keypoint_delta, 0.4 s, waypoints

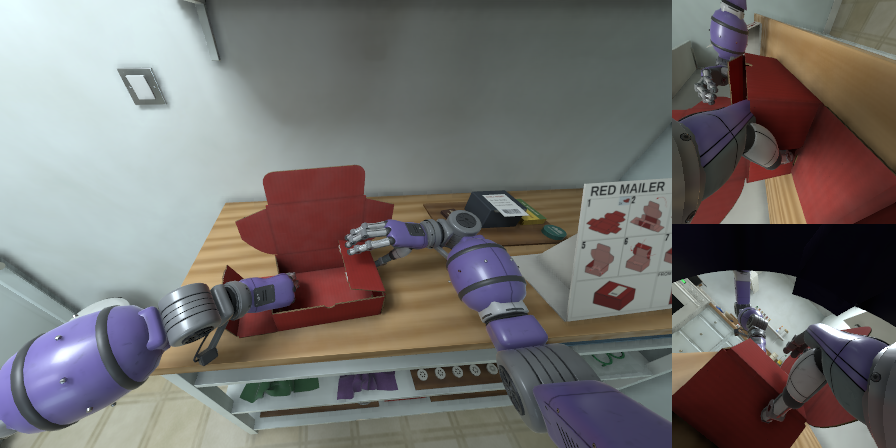R 66 379 338, -79 61 0, -59 -76 -26, 93, tips 16 -7 124, 21 100 125, 4 101 125, -13 102 122. L -129 465 313, -8 70 71, -99 2 -13, 0, tips 15 -39 124, 21 -54 125, 4 -53 125, -12 -51 121. Base. Head -4 40. Camera 489, 0 64 77, 100 0 0

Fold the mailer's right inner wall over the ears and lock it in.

R507507500489490501503498501t498506501i500497500m500498500r500492500 L499508499499497503499497503t499490497i500507497m500502499r499501500 B500500500
